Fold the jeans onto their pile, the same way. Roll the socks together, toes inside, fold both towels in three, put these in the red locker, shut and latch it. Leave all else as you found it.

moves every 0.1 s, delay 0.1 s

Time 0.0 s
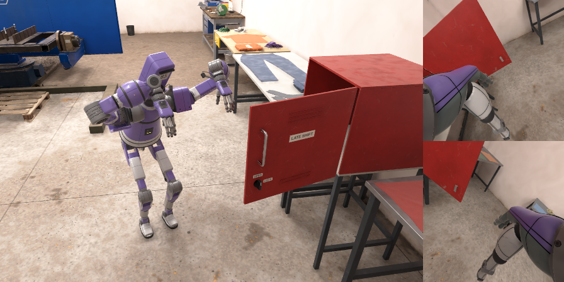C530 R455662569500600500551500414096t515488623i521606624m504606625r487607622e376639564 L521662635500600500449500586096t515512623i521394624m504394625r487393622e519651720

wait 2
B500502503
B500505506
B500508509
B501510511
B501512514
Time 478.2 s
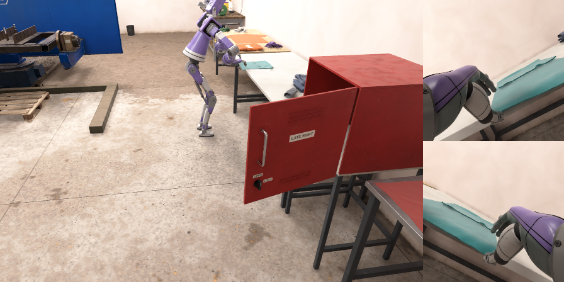C530 R586728999565572524572432511048t514515625i521579625m504579626r487579622e552670981 L577727999568574497427567489047t515484624i521422625m504422625r487421622e520668999

R505512501501500496500i500501500r500501500 L506512501t500494500i500503500
R504511501501500496500t500501500i500499500m500499500r500498500 L505512501t500498500i500502500m500502500r500502500
R503507500501500496500t500507500i500497500m500498500r500498500 L504507501t500497500i500502500r500502500
R503502500500500497500t500503500i500498500m500497500r500498500 L502502500501500499500t501491498i499505499m500503499r500504500
R503500501500501497500t500503500i500498500r500497500 L502500500t500500499i499500500m500501500
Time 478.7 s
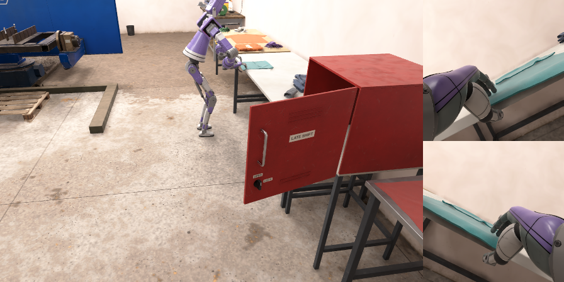C530 R588733999570567526567426511045t515518625i521577625m504578626r487578622e551673984 L580732999568573496427568488040t515480624i521425625m504424625r487424622e521670999

R503500501500500497500t500509498i500494499m500496499r500493500 L501499500500500499500t500495499i500503500m500502500r500504500
R502500500501500497500t500503500i500496500m500496500r500496500 L502499501500500498500t499502501i500501501
R502499499501500497500t500505500i500497500m500498500r500495500 Lt500499501i500504500m500504500r500503500
R502499500500500497500t500499500m500499500r500498500 L501500500500500498500t500500501i500503500m500504500
R503499501500500498500t500501500i500499500m500499500r500496500 L501499500t500498500m500501500r500503500
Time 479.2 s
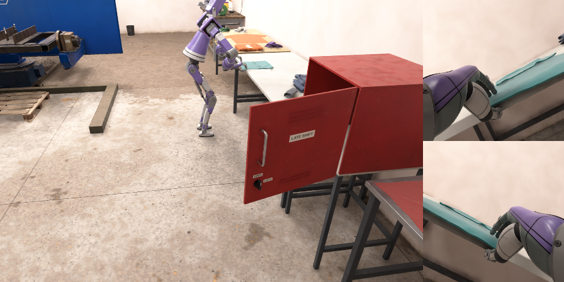C530 R589732999574562526562422510034t515524624i521573625m504574625r487571622e551674986 L581732999570571497429570489033t515476624i521430625m504428625r487430622e521670999

R502499501500500500500t500508498i500494499m500496499r500496500 L502498500500500503500t501490498i500506499m500502500
R501497500500500503500t501517496i500490498m501494499 L502497501499500507500t500496500i500504500m500504500r500504500
R501496500499500504500t502519495i499489498m501493499r500498500 L502496501499500508500
R501496500499500504500t501514496i499492498m500494499r500497500 L502496500499500508500t499500501i500503501m500504500r500504500
R501497500499500506500t501508498i500494499m500495499r500496500 L502496500499500509500t500501500i501500500m500499500r500503500e505488505
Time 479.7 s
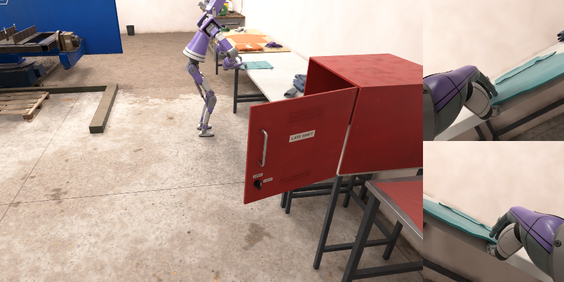C530 R590731999572565525565424510008t517541620i521561623m504566624r487567622e552673984 L581731999564576496424564488023t515471624i521435625m504433625r487435622e521667999

R501496500499500508500t500505499i500495499m500496499r500496500 L502496500498500509500t500494499i500503499m500501500r500504500
R501496500498500509500t500505499i500495499m500496500r500496500 L502496500498500509500t500499500i500503500m500502500r500502500
R501496500498500509500t500506499i500494499m500497500r500497500e506489495 L501496500499500509500t500497500i500504500m500504500r500503500
R501496500499500508500t500507498i500493499m500497500r500497500e506489496 L501496500499500507500t500498500i500503500m500504500
R501497500499500507500i500492498m500497499r500497500 L501497500t500497500i500504500m500504500r500503500
